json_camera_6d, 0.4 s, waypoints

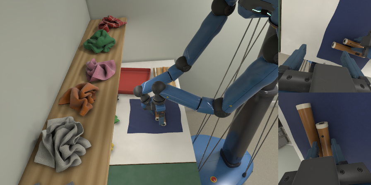R 117 133 1406, 53 63 57, -85 38 36, 35. L 120 140 1200, 8 73 68, -16 -66 73, 94. Base. Camera 1855, -8 -73 -68
{"right": {"position": [0.117, 0.133, 1.406], "rotation": [-0.008, 0.677, -0.736, -0.850, 0.383, 0.361], "gripper": 0.035}, "left": {"position": [0.120, 0.140, 1.200], "rotation": [-0.984, 0.165, -0.061, -0.157, -0.662, 0.733], "gripper": 0.094}, "base": [0.000, 0.000, 0.000]}

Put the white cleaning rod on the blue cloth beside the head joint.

{"right": {"position": [0.121, 0.133, 1.405], "rotation": [-0.008, 0.677, -0.736, -0.850, 0.383, 0.361], "gripper": 0.035}, "left": {"position": [0.120, 0.140, 1.200], "rotation": [-0.984, 0.165, -0.061, -0.156, -0.662, 0.733], "gripper": 0.094}, "base": [0.000, 0.000, 0.000]}
